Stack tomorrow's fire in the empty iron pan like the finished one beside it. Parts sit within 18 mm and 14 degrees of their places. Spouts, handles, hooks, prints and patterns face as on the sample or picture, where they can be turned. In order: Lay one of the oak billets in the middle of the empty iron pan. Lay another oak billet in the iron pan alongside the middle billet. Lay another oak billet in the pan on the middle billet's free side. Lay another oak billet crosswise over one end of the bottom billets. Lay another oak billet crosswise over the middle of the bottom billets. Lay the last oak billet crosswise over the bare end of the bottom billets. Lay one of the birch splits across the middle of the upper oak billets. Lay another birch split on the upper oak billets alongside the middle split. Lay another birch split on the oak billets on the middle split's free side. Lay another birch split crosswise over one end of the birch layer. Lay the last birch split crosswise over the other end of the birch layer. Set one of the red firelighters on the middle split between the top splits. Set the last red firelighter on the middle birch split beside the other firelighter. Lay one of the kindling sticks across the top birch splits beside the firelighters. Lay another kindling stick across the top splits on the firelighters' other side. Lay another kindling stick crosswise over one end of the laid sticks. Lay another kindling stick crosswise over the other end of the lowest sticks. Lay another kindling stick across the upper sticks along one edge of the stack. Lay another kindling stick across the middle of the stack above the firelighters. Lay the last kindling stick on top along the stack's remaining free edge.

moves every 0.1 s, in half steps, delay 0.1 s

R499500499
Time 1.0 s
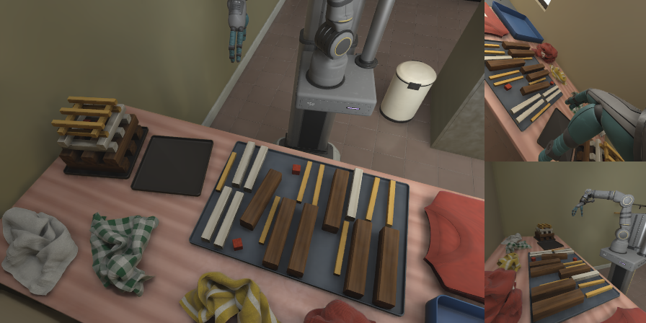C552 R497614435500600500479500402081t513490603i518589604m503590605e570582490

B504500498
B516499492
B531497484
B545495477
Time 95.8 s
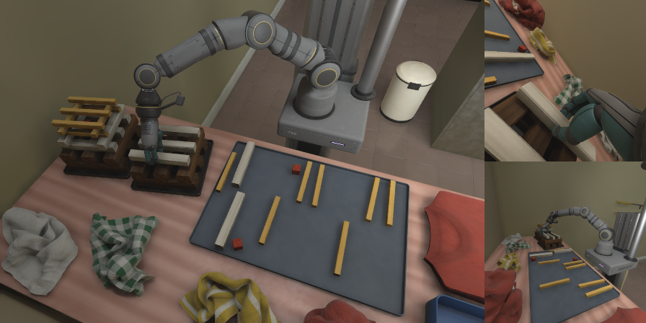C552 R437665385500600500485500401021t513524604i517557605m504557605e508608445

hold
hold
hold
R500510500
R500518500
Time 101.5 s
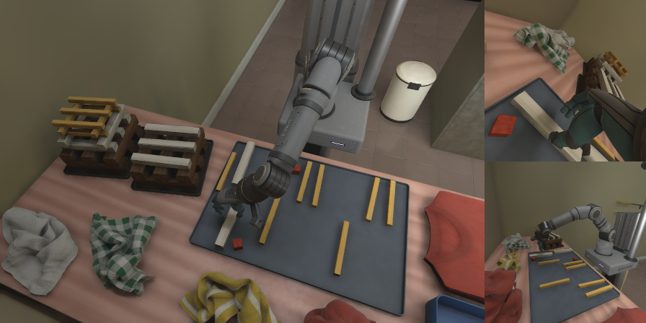C552 R486682348500600500407500536037t513515604i517564605m504564605e550607404

R500540500
R500528500t500504500i500496500m500497500
R499516502t500505500i500490500m500491500
R499508502i500495500m500496500
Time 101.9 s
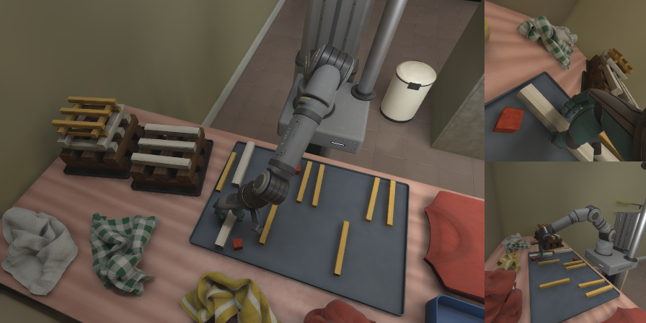C552 R486689348500600500407500536036t513515604i517564605m504563605e549609402

Rt500504500i500494500m500496500
Rt500504500m500496500
hold
Rt501508498i500494498m500498499
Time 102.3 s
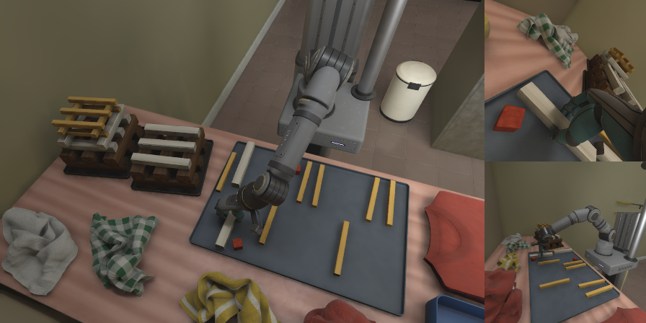C552 R486690348500600500407500536024t513520604i517556606m504557605e549610402

Rt502523493i500485495m500495498
Rt504534485i499478490m500491495
Rt503532486i499479491
Ri500478491m500489496
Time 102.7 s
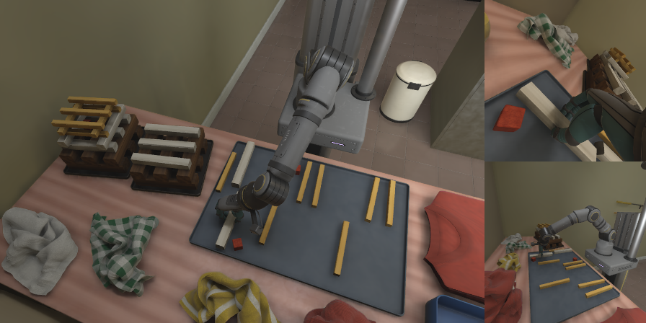C552 R486690348500600500407500536021t513522604i516555605m504556605e549610402

Rt503530487m500491497
Rt502528488i503479492
R499498502t501526490i504481493m501493498
Rt500522492i503483494m501494498
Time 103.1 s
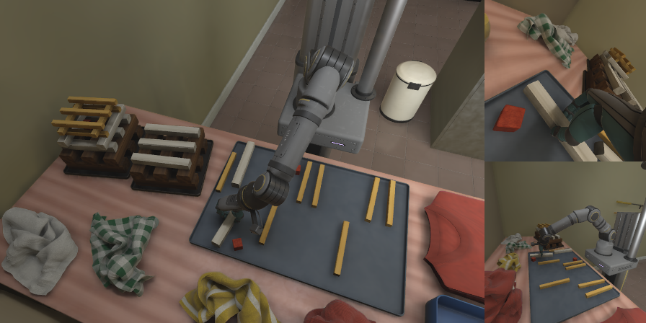C552 R486690348500600500407500536020t514523604i514555605m503555604e549610402

Rt500519494i499486496
R499500502t500516495i500487496m500495498
Rt501514496i499489497
Rt501514496i500490497m500496499
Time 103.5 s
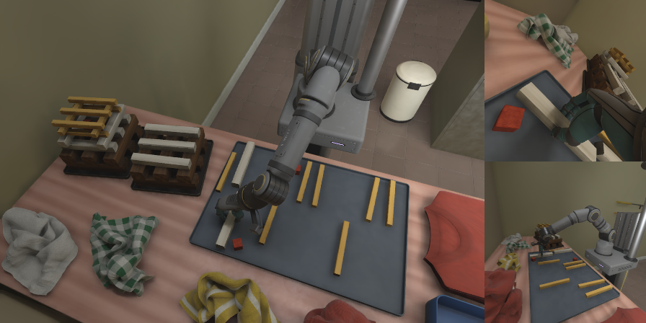C552 R486690348500600500407500536021t512522604i518555605m504556605e549610402

Rt501515496i500489497m500495499
R499490502t502517495i500488496
R499478502t502518495i499488496m500494498
R495454504
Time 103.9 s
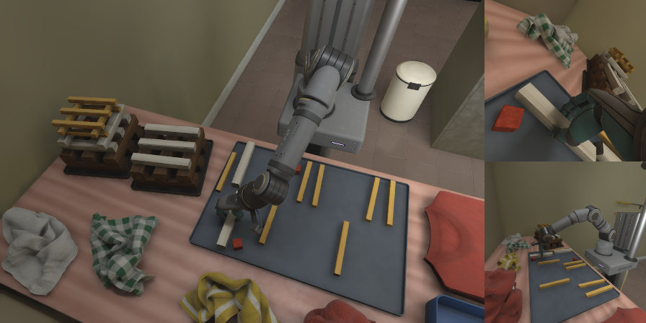C552 R486689348500600500407500536021t512521604i518554605m504556605e549610402

R490428507500498500500
R475402519
R461388535500496500500
R439392554500494500500
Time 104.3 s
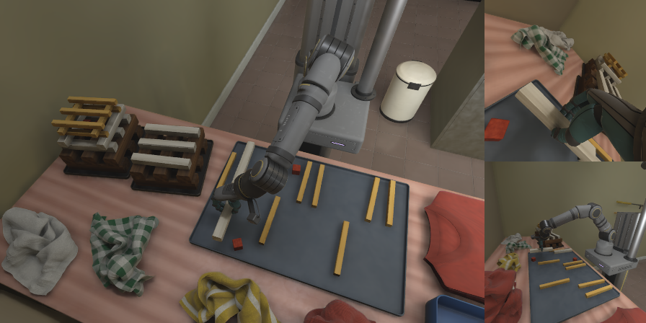C552 R484677350500600500406500535021t512521604i518554605m503556605e549605405

R421406571500492500500
R408426581502490501500
R401442588502490501500
R395456591502490501500
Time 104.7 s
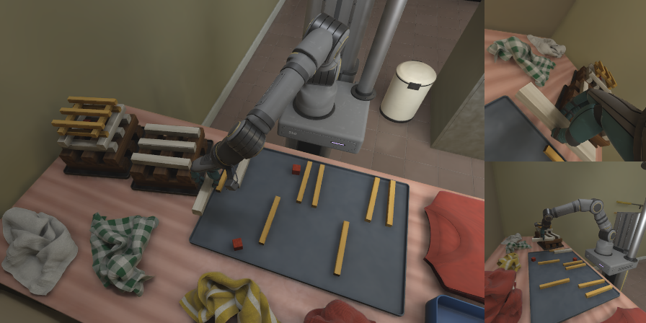C552 R471661361500600500405500530021t512521604i518554605m503556605e546597414

R393466594500490500500
R392476596500490500500
R392480596500490500500
R392486596500490500500
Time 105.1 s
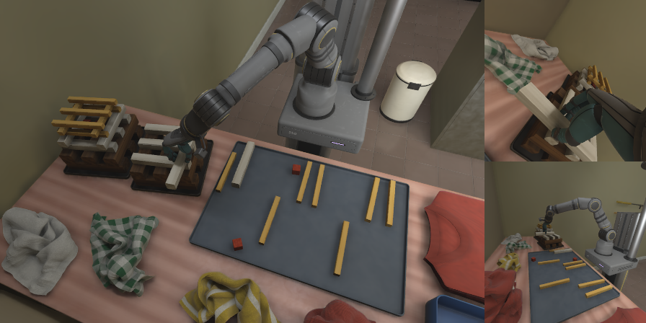C552 R453656377500600500403500525021t512521604i518554605m503556605e540594421

R392492596500490500500
R394498593499490502500
R401504588499490502500
R420514572500492503500
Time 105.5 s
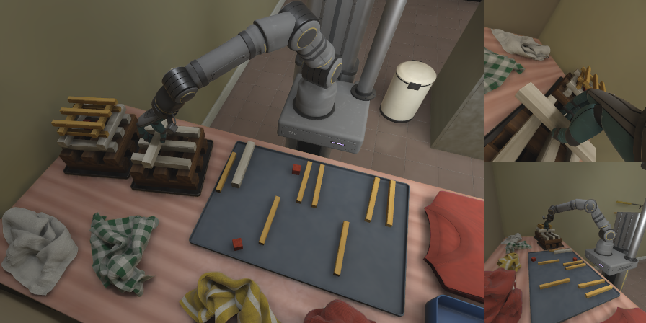C552 R435655393501600500402501519021t512521604i518554605m503556605e532596425

R442520554502494501500
R467520530500496500500
hold
R495504504
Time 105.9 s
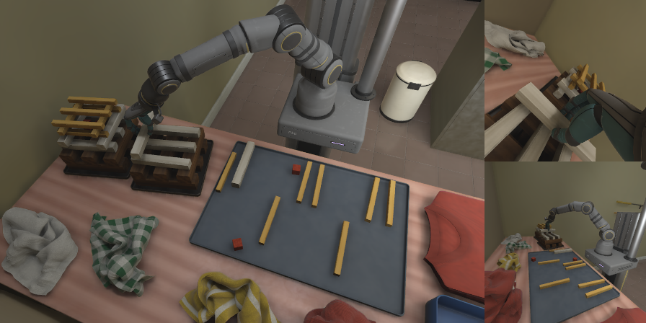C552 R425658402500600500401500515021t512521604i518554605m503556605e524599428

Rt503518495
hold
hold
hold
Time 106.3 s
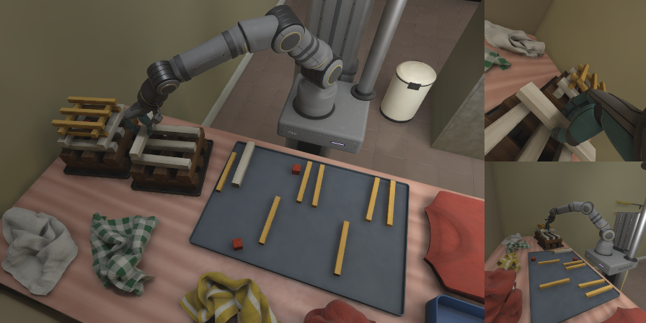C552 R425658403500600500401500515021t513521604i518554605m503555605e524599428

hold
R501500498
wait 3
R500508497
R500518497
R498524499
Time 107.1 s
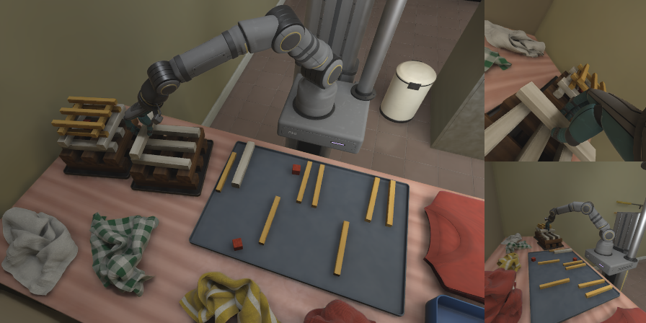C552 R425659402500600500401500515021t513521604i518554605m503555605e524599428

R500522500t502514496i499491497m500496498
Rt500505499i500497499m500499499
Rt500499500i500501500m500501500
Rt500499500m500501500
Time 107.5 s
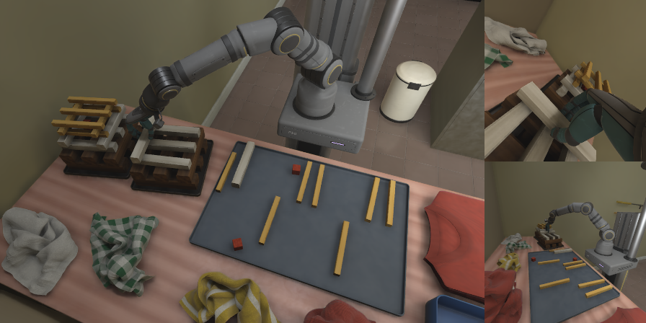C552 R425662402500600500401500515022t513521604i517555605m503556605e523600427

Rt500498500i500501500m500502500
Rt500498500i500502500m500503500
Rt500495500i500507500m500506500
Ri500507500
Rt500497500m500504500
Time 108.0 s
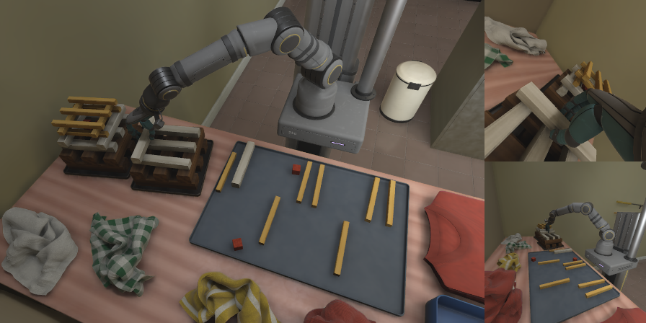C552 R425662402500600500401500515029t513518604i518559606m503560605e523600427

Ri500502500
R500490500
R500478500
R516458495
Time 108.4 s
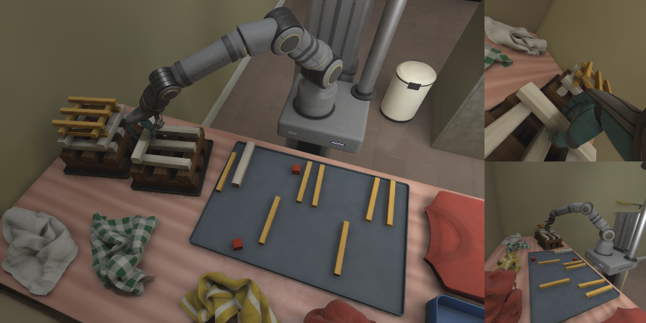C552 R425662402500600500401500515036t513515604i518564606m503563605e523600428

R538442489500502500500
R575446481500506500500m500501500
R607468476500508500500
R629496475500510500500
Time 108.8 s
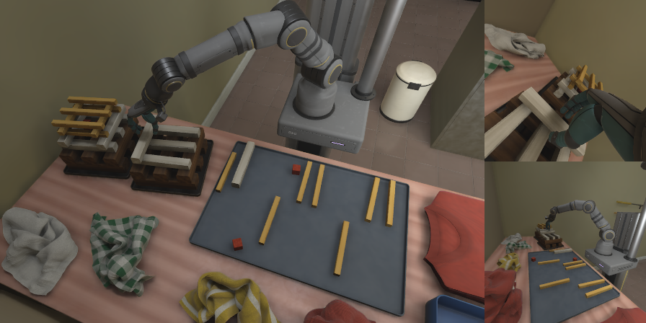C552 R430654401500600500401500516037t513515604i518564606m503564605e528596429

R640514478500510500500
R642524482501510498500
R642528485501510498500
R641532489501510498500
